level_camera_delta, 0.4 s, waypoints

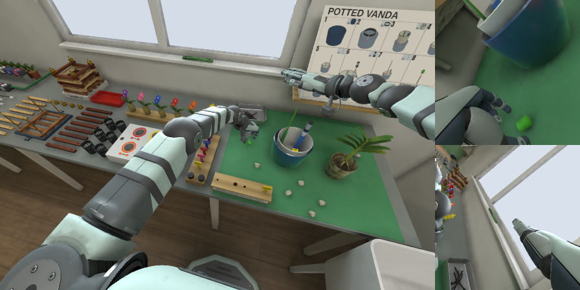R 260 359 502, -26 89 38, -50 -46 73, 25, tips 46 87 63, 23 122 80, 4 127 88, -15 121 82. L 146 614 522, -1 100 0, -89 -1 -46, 26, tips 13 -13 104, 13 -68 105, 5 -37 62, -8 -34 55. Base. Head 15 51. Camera 1445, 0 78 62, 100 0 0

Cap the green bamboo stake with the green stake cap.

R500500500500500500501i500500500m500503496r500500500 L504503502499512500495t499497500i500506500m500501500r500500501 B500500500
